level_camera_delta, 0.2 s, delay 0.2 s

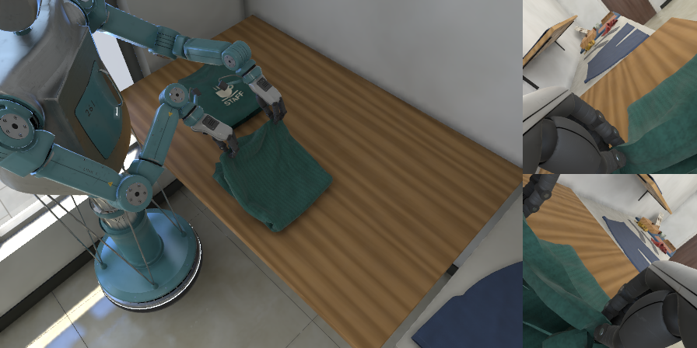R -151 930 774, 15 99 -7, 88 -17 -45, 1, tips 16 44 122, 19 60 125, 4 61 124. L -13 935 905, 16 98 -12, -78 20 59, 0, tips 16 -44 123, 22 -57 126, 5 -53 124. Base. Camera 1888, -4 80 59, 100 6 0

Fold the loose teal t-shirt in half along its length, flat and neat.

R485539515503500506499t503526487i500480492m500494497 L485538516506500507501t503475487i497522490m500507496 B500500500
